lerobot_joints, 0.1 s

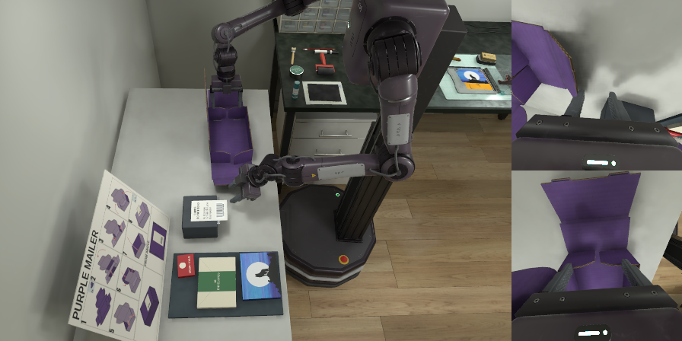R joints 48 25 -63 63 -73 -27 13, 508 -132 81, -2 14 -99, -99 -17 0, 93. L joints -20 15 0 98 -17 -41 38, 448 262 44, 55 -7 -83, -16 97 -19, 45. Torso joints 919. Base. Camera 394 1023 1157, -1 -61 -79, -100 -5 5
{"right_j1.pos": 47.7, "right_j2.pos": 25.4, "right_j3.pos": -62.8, "right_j4.pos": 62.9, "right_j5.pos": -73.0, "right_j6.pos": -27.4, "right_j7.pos": 12.6, "right_grip.pos": 84, "left_j1.pos": -20.1, "left_j2.pos": 15.0, "left_j3.pos": 0.2, "left_j4.pos": 97.7, "left_j5.pos": -17.3, "left_j6.pos": -41.0, "left_j7.pos": 37.6, "left_grip.pos": 41, "t1.pos": 919.1, "forward.pos": 0.0, "left.pos": 0.0, "turn_left.pos": 0.0}

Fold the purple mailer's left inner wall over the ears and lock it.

{"right_j1.pos": 46.8, "right_j2.pos": 25.3, "right_j3.pos": -63.3, "right_j4.pos": 62.7, "right_j5.pos": -71.8, "right_j6.pos": -27.6, "right_j7.pos": 12.0, "right_grip.pos": 85, "left_j1.pos": -19.0, "left_j2.pos": 11.5, "left_j3.pos": 3.5, "left_j4.pos": 96.2, "left_j5.pos": -26.0, "left_j6.pos": -36.9, "left_j7.pos": 42.9, "left_grip.pos": 41, "t1.pos": 918.4, "forward.pos": -0.1, "left.pos": 0.0, "turn_left.pos": 0.0}
